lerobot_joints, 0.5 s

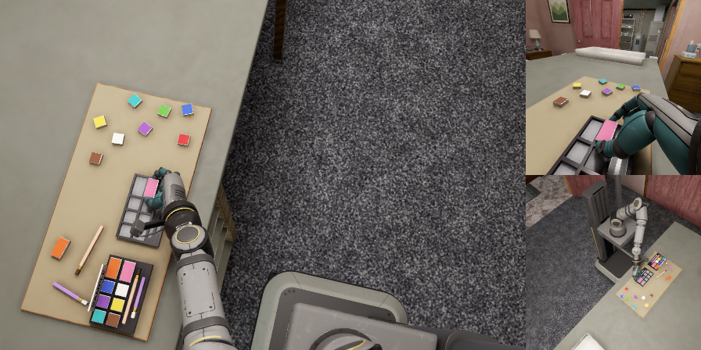R joints -34 40 -66 121 139 8 -43, 498 -250 30, 64 -2 -77, -3 -100 0, 22, tips 13 15 104, 13 62 105, 5 38 55. Torso joints 539. Base. Camera 241 -71 1048, 5 -24 -97, -97 -22 1
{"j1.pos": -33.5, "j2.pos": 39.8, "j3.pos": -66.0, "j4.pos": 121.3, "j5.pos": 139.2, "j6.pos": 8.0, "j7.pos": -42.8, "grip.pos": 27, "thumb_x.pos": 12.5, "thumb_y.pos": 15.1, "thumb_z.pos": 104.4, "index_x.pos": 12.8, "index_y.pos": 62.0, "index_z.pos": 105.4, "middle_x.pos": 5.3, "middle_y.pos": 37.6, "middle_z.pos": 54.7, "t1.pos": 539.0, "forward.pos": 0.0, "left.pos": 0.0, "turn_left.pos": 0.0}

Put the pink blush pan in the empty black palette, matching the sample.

{"j1.pos": -33.4, "j2.pos": 39.0, "j3.pos": -65.7, "j4.pos": 121.1, "j5.pos": 138.5, "j6.pos": 7.0, "j7.pos": -43.0, "grip.pos": 29, "thumb_x.pos": 12.6, "thumb_y.pos": 14.0, "thumb_z.pos": 104.4, "index_x.pos": 12.9, "index_y.pos": 63.1, "index_z.pos": 105.4, "middle_x.pos": 5.3, "middle_y.pos": 37.6, "middle_z.pos": 54.6, "t1.pos": 539.0, "forward.pos": -0.1, "left.pos": -0.1, "turn_left.pos": 0.0}
